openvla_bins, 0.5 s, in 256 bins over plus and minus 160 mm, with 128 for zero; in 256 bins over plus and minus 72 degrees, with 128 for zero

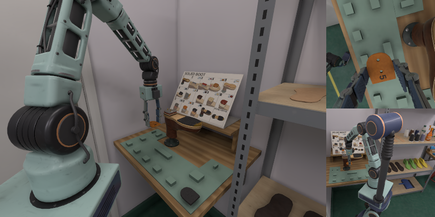R -52 63 750, 4 95 32, 78 -24 59, 55. Base. Camera 1284, -4 -95 -32

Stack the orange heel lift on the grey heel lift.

174 61 175 128 128 128 86 128 128 128
